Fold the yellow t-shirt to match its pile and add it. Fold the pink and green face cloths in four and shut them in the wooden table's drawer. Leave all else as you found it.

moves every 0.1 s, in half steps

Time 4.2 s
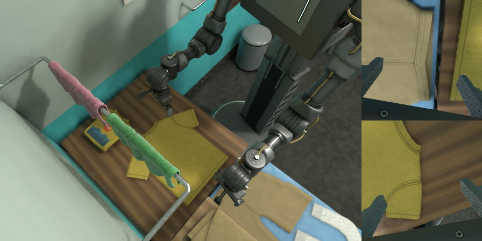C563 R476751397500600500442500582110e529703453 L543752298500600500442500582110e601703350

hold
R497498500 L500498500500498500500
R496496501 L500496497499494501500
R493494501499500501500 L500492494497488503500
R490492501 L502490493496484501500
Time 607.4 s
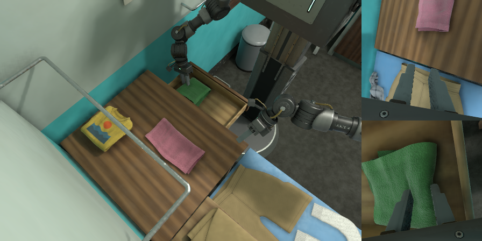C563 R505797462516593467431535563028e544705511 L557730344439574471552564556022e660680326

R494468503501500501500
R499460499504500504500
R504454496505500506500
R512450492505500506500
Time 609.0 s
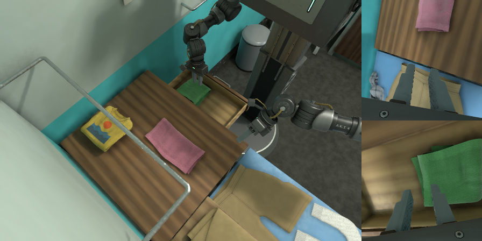C563 R520772444506597476428521566028e558706510 L557730344439574471552564556022e660680326

hold
R500500497
R494500484500500503500
R482502459498502504500
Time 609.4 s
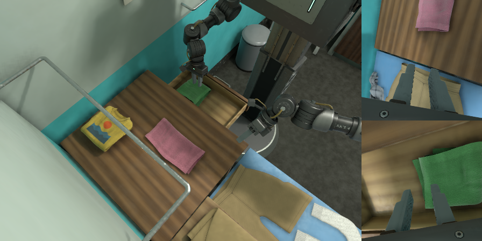C563 R519773442504597476428520566028e557706509 L557730344439574471552564556022e660680326

R470502430498504504500
R460498404498504507500e474514432
R454494383500502508500e470512419
R452486369501502510500e463510405
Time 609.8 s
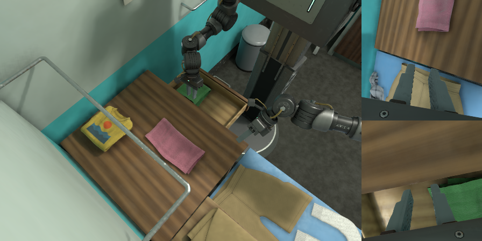C563 R510772421499597475429517568028e552709496 L557730344439574471552564556022e660680326

R453478362504502510500e457504396
R456468362507502507500e456498389
R460458366510500508500e454488386
R468450375510498508500e455480390
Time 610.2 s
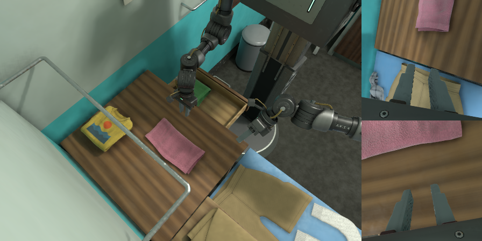C563 R501765392494598480428509569028e543708473 L557730344439574471552564556022e660680326

R476446387511498506500e459474397
R482446406510498505500e462470407
R489446422508498503500e469470420
R493454442508498503500e476472438
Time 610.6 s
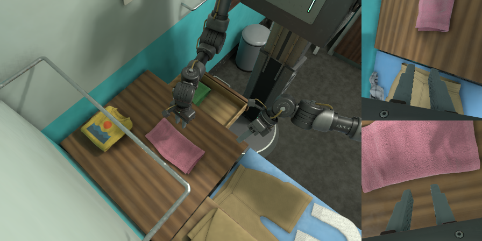C563 R498754373492599487427502568028e534702453 L557730344439574471552564556022e660680326

R495464459505498503500
R498478477
R499490490501500501500
hold
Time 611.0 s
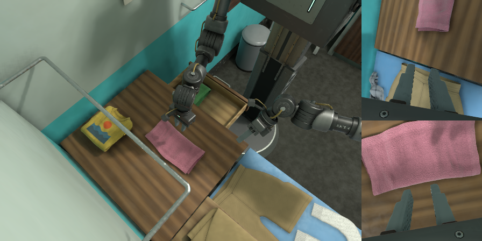C563 R497750368490599490426500568028e532699446 L557730344439574471552564556022e660680326

hold
hold
hold
R500508500e504508499 L500506500e500508500
R500522500e503524497 L500522500e500524500
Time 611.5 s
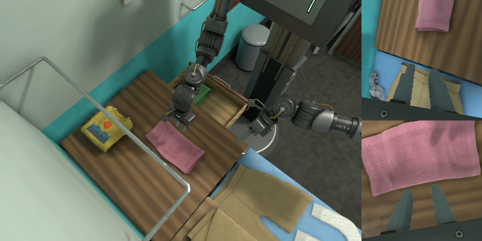C563 R497751368490599490426500568028e532700446 L557731344439574471552564556022e660680326

R503538500e501538499 L500540500e501538501
R500548500e499542501 L500550500e503546503
R500552500e499542501 L499550501e501546504
R499548501e500542500 L499546501e501544501
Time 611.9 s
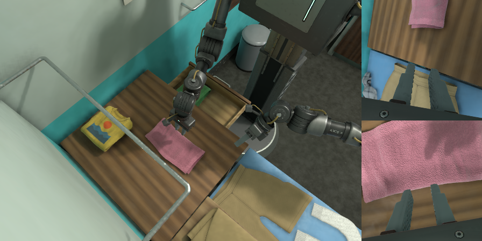C563 R497761368490599490426500568028e532708446 L557741344439574471552564556022e660689327

R499536501e500542500 L501534501e500540497
R501518501e500532500 L501518501e500526494
R500502500e499514499
Re499500499
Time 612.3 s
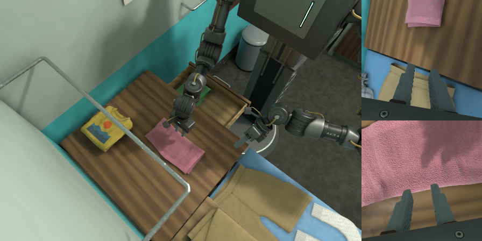C563 R497765368490599490426500568028e532714446 L557745344439574472552564556022e660695326

hold
hold
R495512491500500500527
R490522480
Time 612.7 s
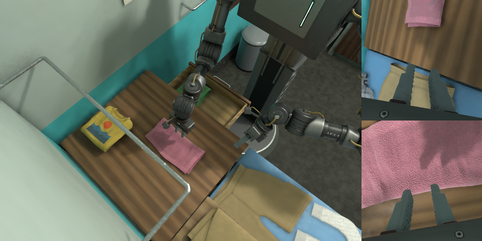C563 R496766367490599490426500568028e532714445 L557745344439574471552564556022e660695326

R486526475
R486526475
R487526477
R487526477499500499500
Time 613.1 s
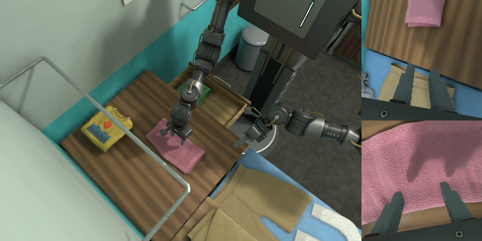C563 R493772362490599490426500568055e530710439 L557745344439574471552564556022e660695326

R486526478
R486526478
R484524477
R487524477
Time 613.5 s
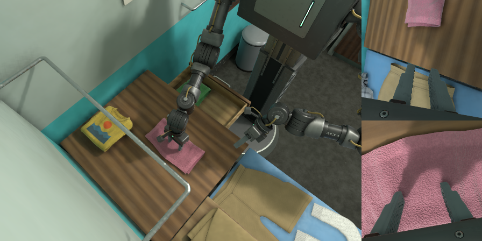C563 R490778357491599490426500568055e527705432 L557745344439574471552564556022e660695326

R492514485
R497504497
R499500501500498500500
hold
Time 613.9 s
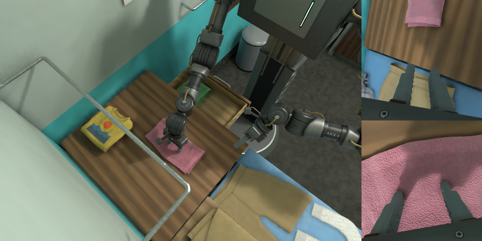C563 R489779356491599490426500567055e525702429 L557745344439574471552564556022e660695326

R500500500500500500500
hold
R501502499
R500504500
R500506500
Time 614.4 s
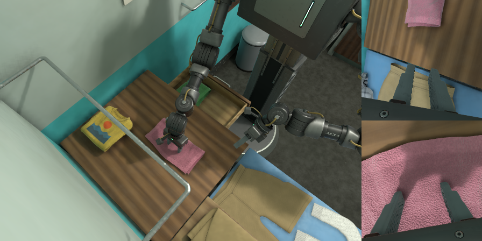C563 R490779356491599490426500567055e525702429 L557745344439574471552564556022e660695326

R500506500
R500506500
R500506500
hold
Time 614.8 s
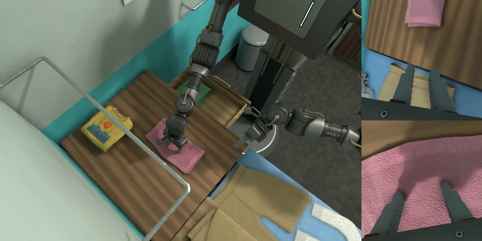C563 R490780356491599490426500567055e525701428 L557745344439574471552564556022e660695326

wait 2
R500506500500500500490
R500506500500500500490
R500504500500500500490
R500506500500500500490
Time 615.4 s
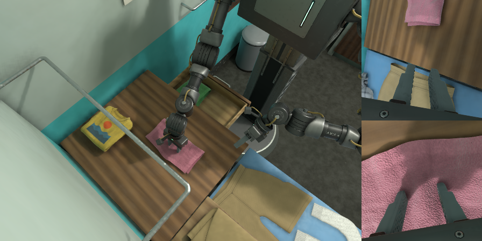C563 R489780355491599490426500567044e525701428 L557745344439574471552564556022e660695326

hold
R499504501500500500497
hold
hold
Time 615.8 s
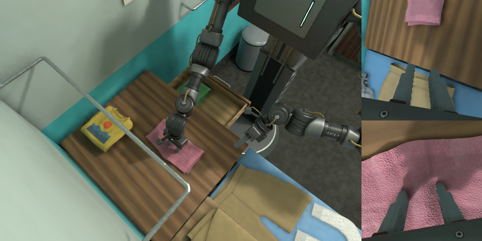C563 R489780355491599489426500567041e525701428 L557745344439574471552564556022e660695326

R499506501500500500490
hold
R500506503501500499497
hold
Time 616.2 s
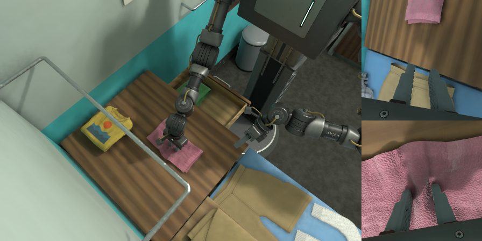C563 R489780355491599490426500567030e525701428 L557745344439574471552564556022e660695326

hold
R501506501500500500500
hold
hold
R501506501500500500490
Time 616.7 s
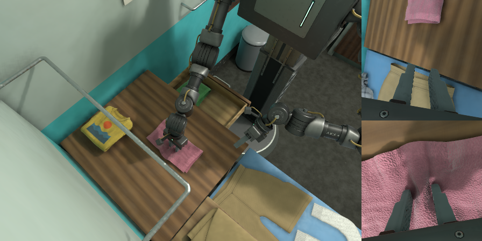C563 R489780355491599489426500567029e525701428 L557745344439574471552564556022e660695326

hold
hold
R500508503
hold
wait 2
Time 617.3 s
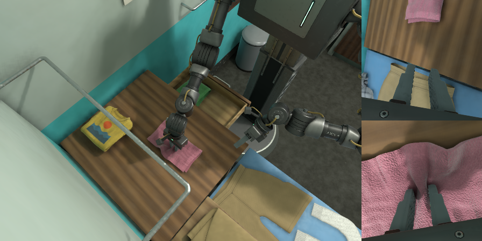C563 R489780355491599489426500567021e525701428 L557745344439574471552564556022e660695326

R500506503501500499490
R500508503501500499490
R501508501500500500491
R501506501500500500493
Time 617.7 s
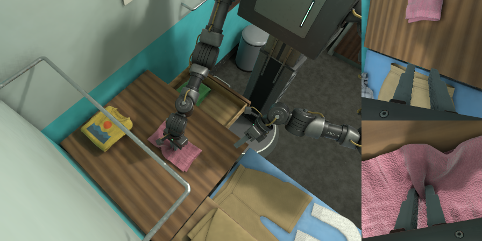C563 R489780355491599489426501567011e525701428 L557745344439574471552564556022e660695326

R500506503500500500494
R500508503501500499494
R500508503501500499494
R500508503500500500495
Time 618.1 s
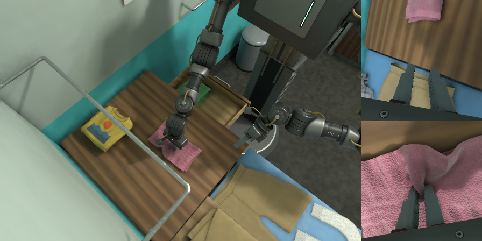C563 R489780355491599489426501568010e525701428 L557745344439574471552564556022e660695326

hold
hold
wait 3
R500502503 L499496499
R500490503e499480499 L499482499e501482499
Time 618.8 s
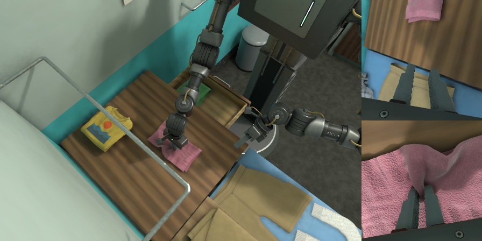C563 R490780355491599489426501568010e525702429 L557744344439574471552564556022e660695326

R499472501e499460496 L499466499e500464500
R499454501e499452499 L500452500e500454500
R501448501e500456503 L501448501e500454497
R501450501e501458501 L501450501e500454497
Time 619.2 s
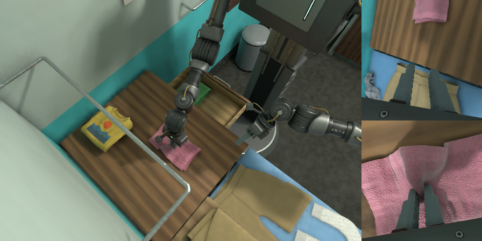C563 R489772356491599489426501568010e525693429 L557735344439574471552564556022e660686326

R500462500e499454496 L500462500e501458501
R500478500e497464494 L500480500e501472504
Re499484496 Le501490501
R500500500
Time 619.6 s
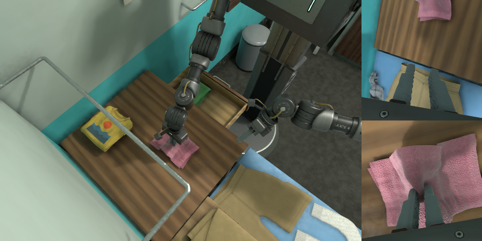C563 R489766356491599490426500567010e525686428 L557730344439574471552564556022e660680326

hold
hold
R500496500
R503482503
